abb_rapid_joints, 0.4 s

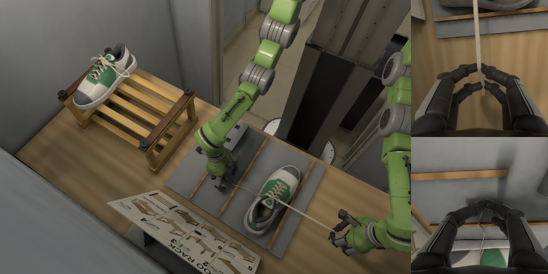R joints 0 8 28 70 61 -132 -127, 538 -143 31, 1 21 -98, -100 2 0, 0, tips 18 3 145, 18 14 147, -18 31 146, -18 -37 146. L joints 15 0 71 30 64 -134 32, 544 254 112, 0 -26 -97, -99 10 -2, 0, tips 19 4 145, 18 -8 145, -18 0 139, -18 11 145. Torso joints 748. Base. Camera 880 50 1024, -39 -30 -87, -55 84 -4
T_ROB_R: MoveAbsJ [-0.3,8.0,27.5,70.0,60.7,-132.2,-127.0], vmax, fine, tool0;
T_ROB_R: g_MoveTo 0.0;
T_ROB_R: Set_thumb [17.7,3.0,145.5];
T_ROB_R: Set_index [18.4,13.9,147.0];
T_ROB_R: Set_middle [-18.4,31.3,146.5];
T_ROB_R: Set_ring [-18.4,-37.2,146.4];
T_ROB_L: MoveAbsJ [14.6,0.4,71.5,30.2,64.3,-133.7,32.3], vmax, fine, tool0;
T_ROB_L: g_MoveTo 0.0;
T_ROB_L: Set_thumb [18.6,4.3,144.5];
T_ROB_L: Set_index [18.4,-7.9,144.8];
T_ROB_L: Set_middle [-18.4,-0.1,139.1];
T_ROB_L: Set_ring [-18.4,11.0,144.6];
Set_torso [747.6];
Set_base [0.0,0.0,0.0];

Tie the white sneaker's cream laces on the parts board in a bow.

T_ROB_R: MoveAbsJ [-1.1,8.4,28.1,68.3,58.8,-130.4,-118.3], vmax, fine, tool0;
T_ROB_R: Set_thumb [17.9,11.9,140.6];
T_ROB_R: Set_index [18.4,2.4,142.8];
T_ROB_R: Set_middle [-18.4,31.4,146.4];
T_ROB_R: Set_ring [-18.4,-37.6,146.5];
T_ROB_L: Set_thumb [18.6,1.6,143.1];
T_ROB_L: Set_index [18.4,-0.6,141.8];
T_ROB_L: Set_middle [-18.4,3.3,137.4];
T_ROB_L: Set_ring [-18.4,6.0,142.6];
Set_base [0.0,-0.1,0.0];
